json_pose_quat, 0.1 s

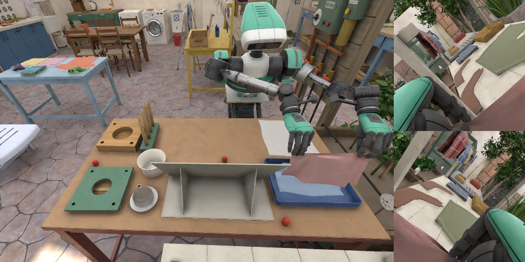R 743 36 220, 40 3 -91, 91 10 41, 0, tips 16 32 124, 19 47 125, 3 46 125, -13 47 121, -28 49 109. L 748 237 218, 40 -6 -92, -90 17 -40, 1, tips 15 -38 123, 23 -50 126, 4 -59 124, -13 -47 122, -28 -49 109. Base. Camera 1204 -292 696, -77 -5 -63, -3 100 -3
{"right": {"position": [0.743, 0.036, 0.220], "rotation": [0.143, 0.654, 0.728, 0.151], "gripper": 0.000, "thumb": [0.016, 0.032, 0.124], "index": [0.019, 0.047, 0.125], "middle": [0.003, 0.046, 0.125], "ring": [-0.013, 0.047, 0.121], "little": [-0.028, 0.049, 0.109]}, "left": {"position": [0.748, 0.237, 0.218], "rotation": [0.134, -0.626, 0.753, -0.154], "gripper": 0.001, "thumb": [0.015, -0.038, 0.123], "index": [0.023, -0.050, 0.126], "middle": [0.004, -0.059, 0.124], "ring": [-0.013, -0.047, 0.122], "little": [-0.028, -0.049, 0.109]}, "base": [0.000, 0.000, 0.000]}

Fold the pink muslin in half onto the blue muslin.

{"right": {"position": [0.788, 0.034, 0.219], "rotation": [0.169, 0.648, 0.721, 0.179], "thumb": [0.017, 0.047, 0.119], "index": [0.019, 0.038, 0.120], "middle": [0.005, 0.042, 0.122], "little": [-0.027, 0.049, 0.109]}, "left": {"position": [0.792, 0.237, 0.217], "rotation": [0.161, -0.621, 0.745, -0.183], "gripper": 0.000, "thumb": [0.017, -0.051, 0.119], "index": [0.020, -0.038, 0.120], "middle": [0.004, -0.058, 0.124], "ring": [-0.013, -0.048, 0.122], "little": [-0.028, -0.050, 0.109]}}
